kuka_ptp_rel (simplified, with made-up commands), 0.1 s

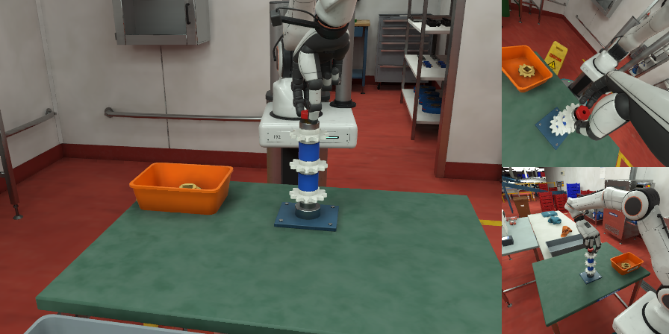R joints -8 32 73 -61 145 117, 558 41 258, 1 1 -100, -97 -23 -1, 44, tips 21 33 177, 34 99 178, 9 99 178, -14 57 94, -30 56 84. Torso joints 577. Base. Camera 1603 39 517, -93 -11 -35, -11 99 -2

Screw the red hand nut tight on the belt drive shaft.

PTP_REL {A1 -2.23, A2 -2.46, A3 3.63, A4 -0.96, A5 -6.31, A6 -4.80}
GRIP(44.7)
